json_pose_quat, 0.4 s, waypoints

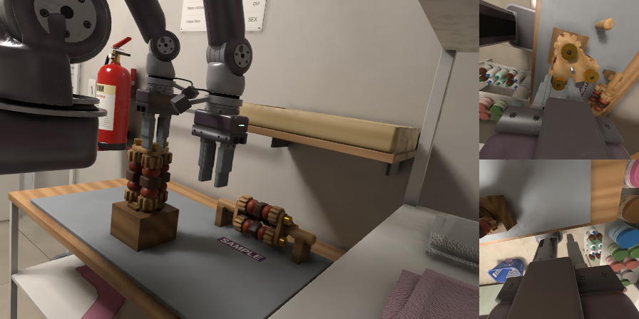R 332 -232 252, 0 0 -100, 0 -100 0, 31. L 366 -3 270, -1 0 -100, 100 6 -1, 31. Base. Camera -109 -621 405, 78 59 -19, 62 -77 14
{"right": {"position": [0.332, -0.232, 0.252], "rotation": [0.002, -1.000, 0.001, -0.002], "gripper": 0.031}, "left": {"position": [0.366, -0.003, 0.270], "rotation": [0.004, -0.686, -0.727, 0.001], "gripper": 0.031}, "base": [0.000, 0.000, 0.000]}

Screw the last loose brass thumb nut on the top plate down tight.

{"left": {"position": [0.366, -0.002, 0.270], "rotation": [0.005, -0.789, -0.615, 0.000], "gripper": 0.020}}
